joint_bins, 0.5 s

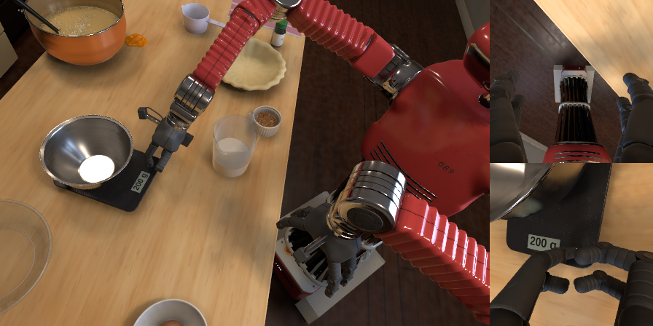R joints -54 134 41 86 -86 43 -7, 686 -379 32, 50 -2 -87, -62 -71 -34, 0, tips 0 1 147, 18 11 109, -18 11 108, -18 -11 108. L joints 112 15 -82 74 -77 106 -27, 548 40 198, 0 0 -100, 0 -100 0, 126, tips 18 74 147, 18 -74 147, -18 -74 147, -18 74 147. Torso joints 382. Camera 839 71 784, -41 -37 -83, -82 55 16

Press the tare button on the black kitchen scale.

151 125 139 129 144 157 114 0 128 128 128 128 128 128 128 128 128 128 128 128 128 129 128 129 128 128 128 255 128 128 128 128 128 128 128 128 128 128 128 128 128
